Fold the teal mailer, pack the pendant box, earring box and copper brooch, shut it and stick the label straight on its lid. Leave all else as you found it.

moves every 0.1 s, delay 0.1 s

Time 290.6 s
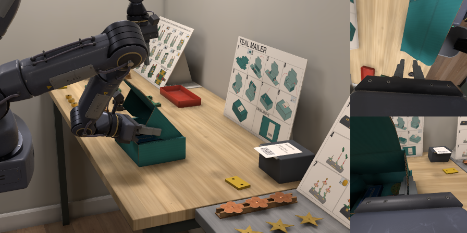C519 R489634610588528539541500409002e470558548 L477596654505600502413505450022e396514646

L516510458498506505500
L511511459498502504500
L506507472498500502500
L501502489
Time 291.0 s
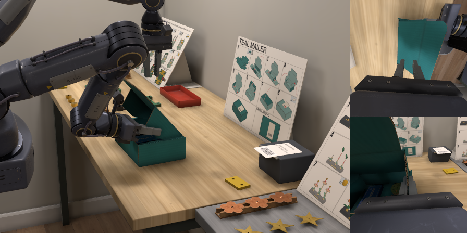C519 R489634609588528539541500409002e470558549 L484600637497600499409497458022e408523639

hold
hold
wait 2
L499499501
L499499502
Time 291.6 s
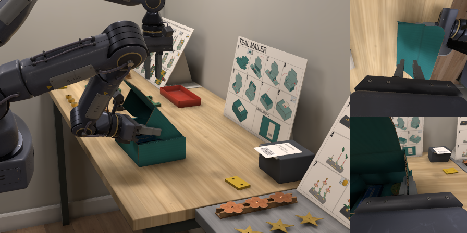C519 R489634609588528539541500409002e470558548 L484600636497600499409497458022e409524638

hold
hold
hold
L497501499500502501540
L496502498499503502540
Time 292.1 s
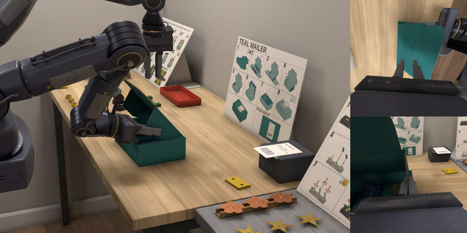C519 R489634609588528539541500409002e470558548 L484600636497600499409497458022e409524638

L496503498499502502540
L495502498500500501540
L494502498500500500540
L494502498500500500540
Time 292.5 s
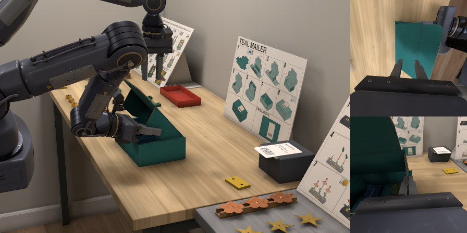C519 R489634609588528539541500409002e470558548 L483602635495600498409494460040e409524638

L492504497500500500531
L491506496
L489509496499500502500
L489512496498500505500
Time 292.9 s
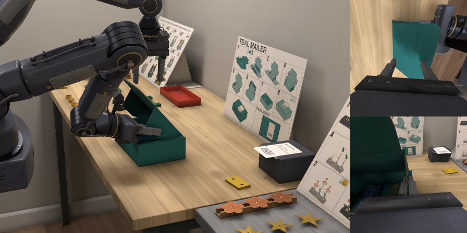C519 R489634609588528539541500409002e470558548 L480604634495600498409494460075e407522638

L489517496497500507500e510510498
L489522496496500508500
L490525496496500509500
L493526497496500510500
